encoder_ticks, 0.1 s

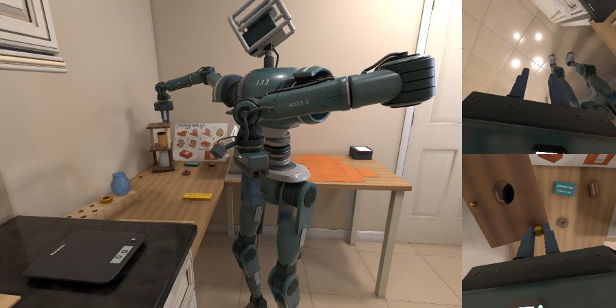R joints 40 117 -65 70 -75 75 78, 153 -772 340, -10 -18 -98, -86 51 0, 18. L joints 107 66 -114 123 92 -80 36, 370 272 271, -1 0 -100, -35 -94 0, 37. Torso joints 503. Base. Camera 727 672 536, -58 -77 -28, -79 61 -3
2501,3377,1307,2845,1198,2899,2941,18,3270,2796,750,3450,3092,1140,2453,37,503,0,0,2048

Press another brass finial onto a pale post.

2502,3373,1298,2844,1198,2891,2942,0,3270,2796,750,3450,3092,1140,2453,37,503,0,0,2048
